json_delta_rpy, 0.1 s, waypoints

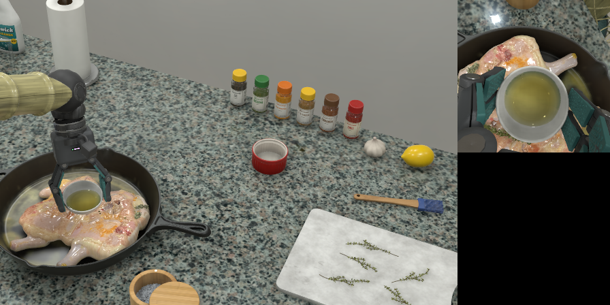R 731 -404 1030, -36 1 -93, 0 100 1, 83. Camera -349 -261 2041, 71 -31 -64, -37 -93 4

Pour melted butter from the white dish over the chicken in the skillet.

{"arm": {"position": {"x": -0.7, "y": 0.1, "z": -3.4}, "rotation": {"roll": -0.2, "pitch": -2.5, "yaw": 0.0}, "grip": 0.66}}
